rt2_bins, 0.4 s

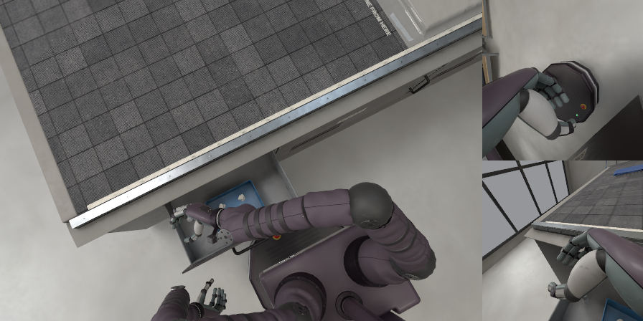R 430 386 327, -21 73 -65, 96 27 -1, 45, tips 16 12 139, 21 72 140, 4 71 140, -13 72 136, -27 75 121. L 199 402 110, 43 -55 -71, 83 -8 56, 34, tips 15 -17 139, 21 -67 141, 4 -67 141, -12 -67 136, -27 -70 121. Camera 378 190 1374, 17 -8 -98, -45 -89 0

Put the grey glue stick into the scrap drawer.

1 128 128 128 128 128 128 155 128 128 128 128 128 128 128 128 128 128 128 128 128 128 128 128 128 128 128 128 128 179 128 128 128 128 128 128 128 128 128 128 128 128 128 128 128
